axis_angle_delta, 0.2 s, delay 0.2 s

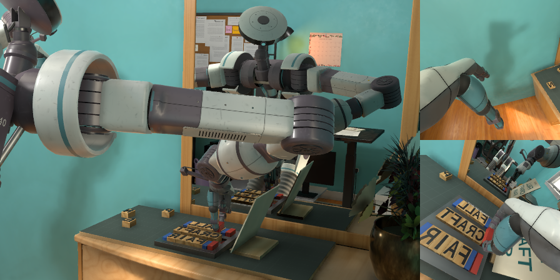R 607 -386 95, 1 0 -100, 99 -13 1, 24, tips 21 26 153, 22 86 154, 9 55 79. L 702 304 485, 0 0 -100, -100 0 0, 119, tips 22 14 152, 30 -130 154, 6 -130 154. Camera -969 -748 649, 95 24 -17, 25 -97 3

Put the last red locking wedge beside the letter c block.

right position: -0.3 -1.4 -1.6; rotation: -0.10 0.04 -0.99 4.7; gripper: 0.8; thumb: 0.1 1.7 -0.4; index: 0.2 -1.7 -0.4; middle: 0.0 0.0 0.0
left position: 0.0 0.0 0.0
